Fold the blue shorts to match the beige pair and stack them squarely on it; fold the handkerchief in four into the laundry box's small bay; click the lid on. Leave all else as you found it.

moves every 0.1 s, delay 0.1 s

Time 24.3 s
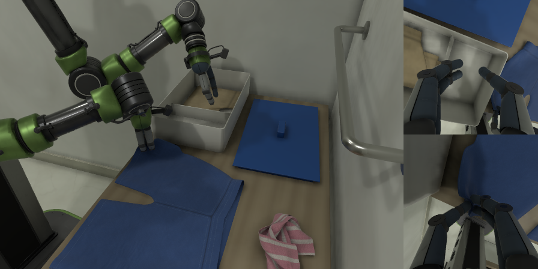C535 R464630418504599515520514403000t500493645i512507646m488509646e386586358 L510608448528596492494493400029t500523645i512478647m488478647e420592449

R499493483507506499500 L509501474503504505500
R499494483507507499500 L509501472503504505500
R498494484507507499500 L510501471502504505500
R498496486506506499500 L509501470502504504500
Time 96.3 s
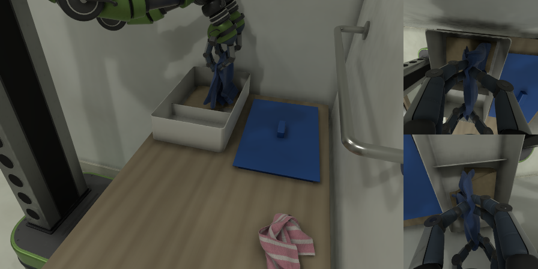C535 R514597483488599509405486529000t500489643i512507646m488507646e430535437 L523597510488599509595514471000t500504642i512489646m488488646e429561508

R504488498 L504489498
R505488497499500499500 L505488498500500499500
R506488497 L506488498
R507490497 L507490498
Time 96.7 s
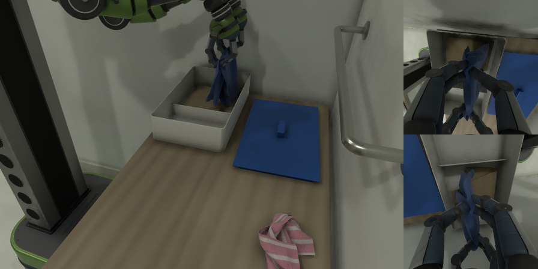C535 R516593482489599509405487529000t500489643i512507646m488507646e431533438 L525593510489599509595513471000t500504642i512489646m488488646e431560508

R507492497500500499500 L507492497
R508496496 L508496497500500499500
R509499495500500498500 L509498496
R510501495 L510501496499500498500
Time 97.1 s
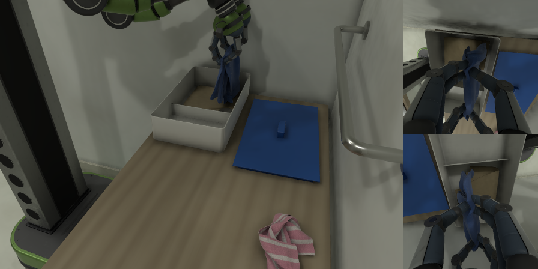C535 R520592481490599508405488529000t500489643i512507646m488507646e434531438 L528592509490599509595513471000t500504642i512489646m488488646e434559507

R509502496 L510502496
R505504497500500499500 L506505497
R502506498 L502506499
R499507499 L499507500
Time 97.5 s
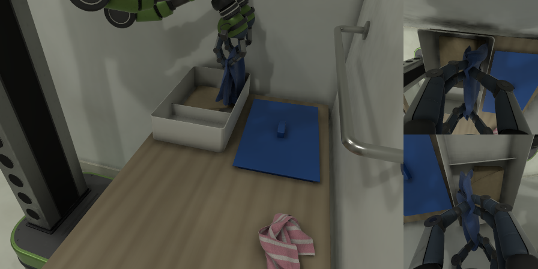C535 R523594480491599508405489529000t500489643i512507646m488507646e435529438 L531594508491599508595511471000t500504642i512489646m488488646e436559507

R497509500 L497509500
R496509500 L496510501
R495510500 L495511501
R495510500 L495510501
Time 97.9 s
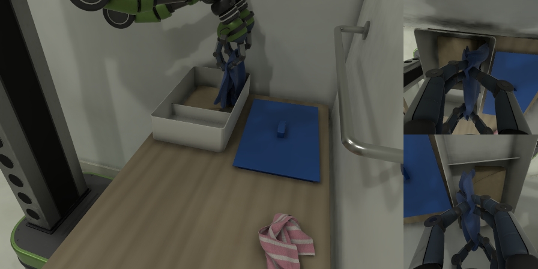C535 R522597481491599508405489529000t500489643i512507646m488507646e435529438 L530597508491599508595511471000t500504642i512489646m488488646e434559507

R495510500 L496509501
R496509500 L496508501
R496508500 L497508500
R496507500 L496508500
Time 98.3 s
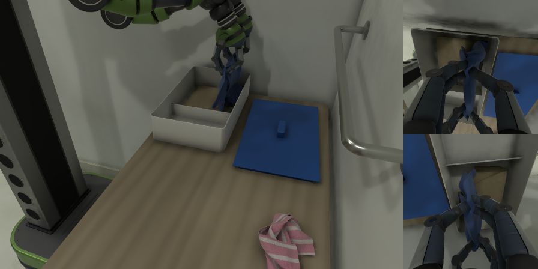C535 R521601481491599508405489529000t500489643i512507646m488507646e435530438 L529601509491599508595511471000t500504642i512489646m488488646e432560507

R496506500 L496507500
R496506500 L496506501
R496506500 L496506501
R496506500 L496506501
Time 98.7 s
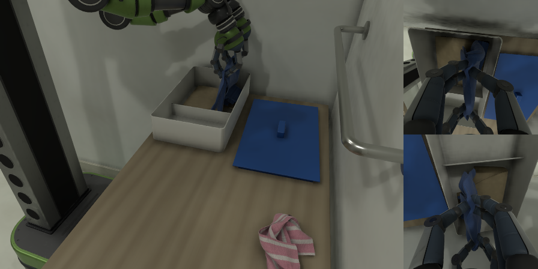C535 R520603481491599508405489529000t500489643i512507646m488507646e434530439 L528603509491599508595511471000t500504642i512489646m488488646e431560507

R496505499 L497505500
hold
hold
hold
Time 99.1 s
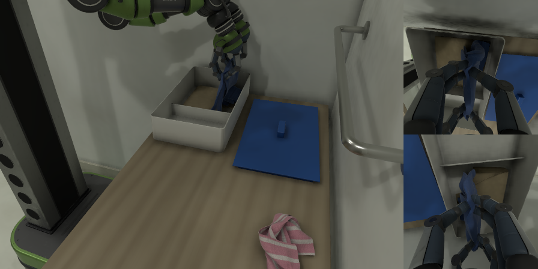C535 R519605481491599508405489529000t500489643i512507646m488507646e434530439 L528605509491599508595511471000t500504642i512489646m488488646e430560507

hold
R498502499 L498502500
R498504499 L498504500
R498506499 L498507500500500499500
R498506499 L499507500
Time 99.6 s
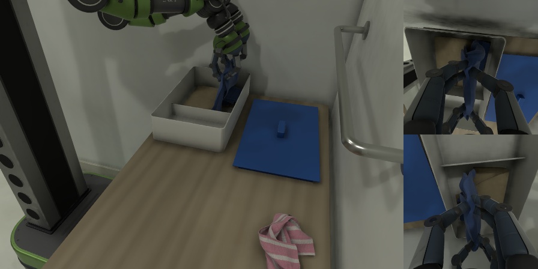C535 R519606481491599508405489528000t500489643i512507646m488507646e434530439 L528606509491599508595511471000t500504642i512489646m488488646e430560508

R498507499499500499500 L498507500
R498506500 L498506500
R498505500 L498505500500499499500
R498504500 L497504500
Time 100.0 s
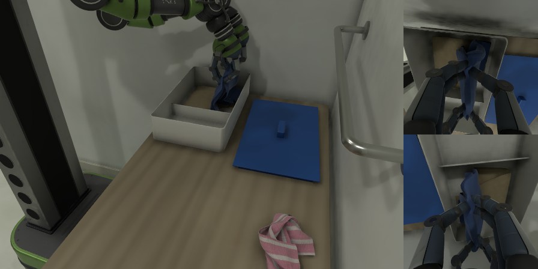C535 R519609482492599507405490529000t500489643i512507646m488507646e435529439 L528609509492599508595510471000t500504642i512489646m488488646e429560507

R495503500500501499500 L495503501500500499500
R493502501500501498500 L493503502500500498500
R489502502 L490502502
R488501502499500498500 L488501503500500498500
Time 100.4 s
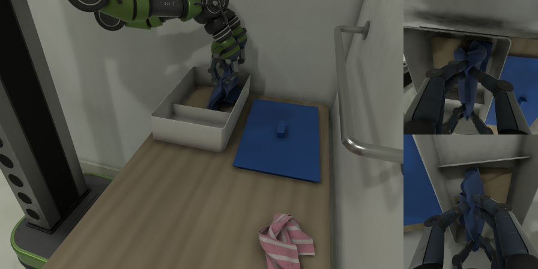C535 R518610482493599507405491529000t500489643i512507646m488507646e433531439 L526610510494599508596508472000t500504642i512489646m488488646e426561508

R487501503499500498500 L488501503499500498500
R487501503499500497500 L488501503499500497500
R487501503499500497500 L488501503499500497500
R488501503499500496500 L488501504499501496500
